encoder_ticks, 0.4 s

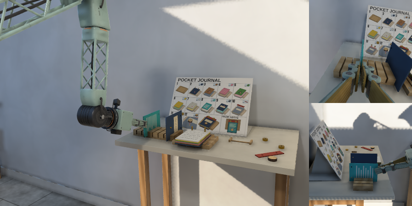R joints 4 61 129 -1 -80 0, 899 -54 79, 94 -4 -34, -4 -100 0, 3. Torso joints 157. Base. Camera -139 -732 423, 85 50 -19, 50 -87 -4
2095,2738,3516,2032,1141,2042,3,157,0,0,2048

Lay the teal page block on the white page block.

2095,2720,3523,2031,1151,2043,0,157,0,0,2048
